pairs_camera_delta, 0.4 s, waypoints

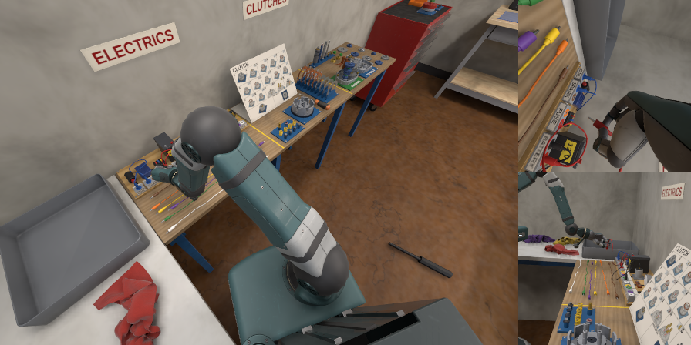R -374 -25 812, -24 -44 87, -97 7 -23, 0, tips 19 37 105, 18 56 108, 7 45 62. Base. Camera 1629, 0 -59 -81

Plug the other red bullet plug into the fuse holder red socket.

position x=-37 y=-46 z=+41 rotation rx=+17.8 ry=+3.8 rz=-5.7 thumb thumb_x=+2 thumb_y=+19 thumb_z=-12 index index_x=+5 index_y=-19 index_z=-14 middle middle_x=+0 middle_y=+0 middle_z=+0 | base forward=+0 left=+0 turn_left=+0.0
